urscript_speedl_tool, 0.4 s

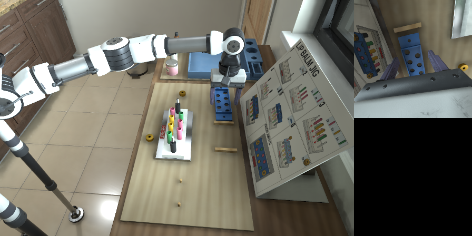R 157 552 640, -2 100 -6, -100 -1 6, 76. Camera 612, -2 70 71, 100 3 0

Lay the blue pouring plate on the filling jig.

speedl(in_tool([-0.096, -0.005, 0.014, 0.02, -0.15, 0.02]), a=5)
rq_move(79)
